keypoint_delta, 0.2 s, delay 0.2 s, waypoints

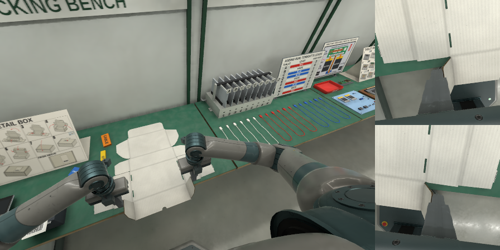R 29 693 323, 1 100 0, 94 -1 34, 0. L -281 693 210, 0 100 0, 94 1 34, 0. Base. Camera 772, 0 72 70, 100 0 0

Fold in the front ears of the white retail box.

R430523475493500498502500501 L572523526505500502496500499 B500499500
